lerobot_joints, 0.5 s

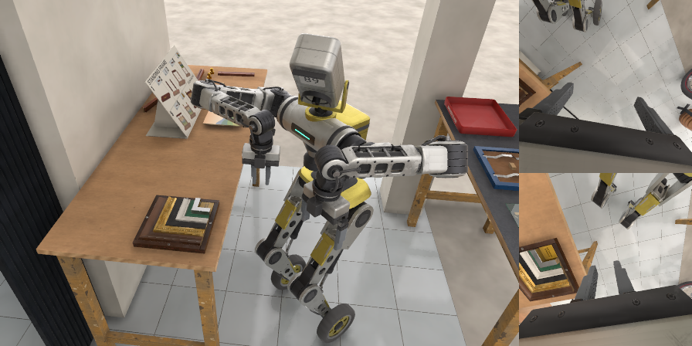R joints 109 10 -83 108 110 -93 51, 302 33 177, 1 1 -100, -75 67 0, 30. L joints -4 122 21 109 126 -93 27, 343 354 247, 0 0 -100, 0 100 0, 110. Torso joints 361. Base. Camera 877 843 970, -46 -65 -61, -82 57 1
{"right_j1.pos": 108.7, "right_j2.pos": 10.1, "right_j3.pos": -83.4, "right_j4.pos": 108.0, "right_j5.pos": 110.1, "right_j6.pos": -93.1, "right_j7.pos": 51.3, "right_grip.pos": 27, "left_j1.pos": -4.1, "left_j2.pos": 122.3, "left_j3.pos": 21.3, "left_j4.pos": 108.8, "left_j5.pos": 125.6, "left_j6.pos": -93.2, "left_j7.pos": 27.2, "left_grip.pos": 100, "t1.pos": 360.7, "forward.pos": 0.0, "left.pos": 0.0, "turn_left.pos": 0.0}

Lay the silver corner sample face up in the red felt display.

{"done": true}
